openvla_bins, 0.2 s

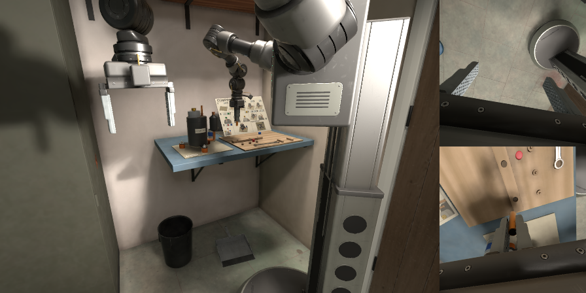R 107 -169 1267, 2 96 29, 35 26 -90, 12. L -163 -49 438, 3 96 29, 86 -17 48, 110. Base. Camera 356, -3 -96 -28

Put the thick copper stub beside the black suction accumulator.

101 110 103 128 128 128 0 128 128 128 128 128 128 255 128 128 128
